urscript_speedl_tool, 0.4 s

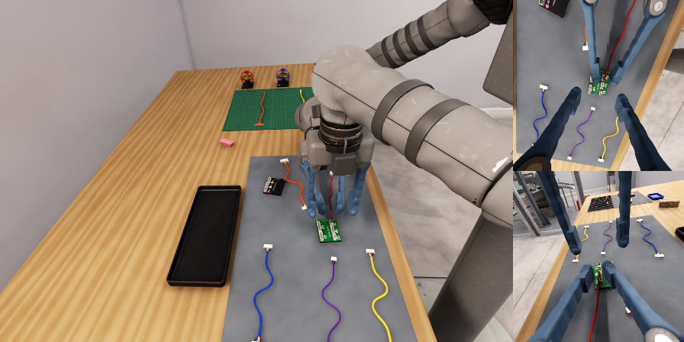R 117 457 453, 1 36 -93, -100 0 -1, 17. L 109 416 414, 0 100 4, 100 0 0, 60. Camera 501, -5 61 79, 100 8 0

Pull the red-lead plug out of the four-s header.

speedl(in_tool([-0.014, 0.000, 0.032, 0.00, 0.00, 0.00]), a=5) # right
rq_move(226) # right
speedl(in_tool([0.000, 0.000, 0.000, 0.00, 0.00, 0.00]), a=5) # left
rq_move(131) # left
